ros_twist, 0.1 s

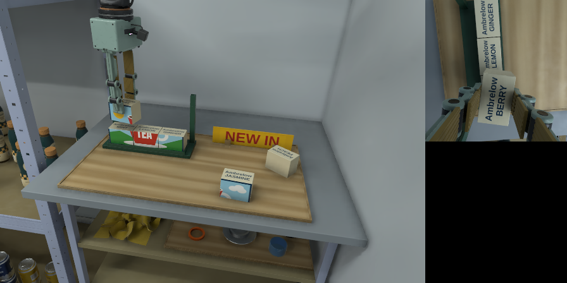R 938 83 166, -1 -1 -100, -98 21 1, 49. Camera 116 -294 520, 87 11 -48, 15 -99 5

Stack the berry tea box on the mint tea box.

twist: {linear: {x: 0.012, y: 0.041, z: -0.032}, angular: {x: 0.01, y: -0.02, z: 0.53}}
gripper: {position: 0.047}
